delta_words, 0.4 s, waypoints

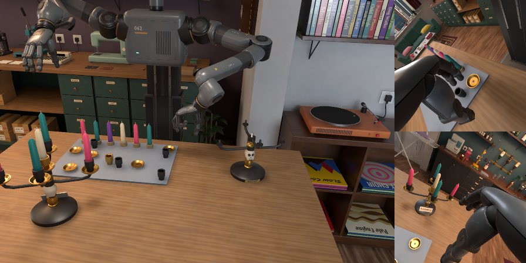R -534 302 1110, 11 98 -16, -18 -14 -97, 96, tips 17 -13 122, 29 106 123, 6 107 125, -18 107 121. L -21 562 1150, -3 100 0, 88 2 -48, 62, tips 17 -8 124, 27 -86 125, 6 -86 125, -13 -40 66. Camera 1557, 2 44 90, 100 -3 0

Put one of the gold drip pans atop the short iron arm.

R right 0 L left 91 down 62 away 36 cw 18t500500500i500500500m500500500r500500500
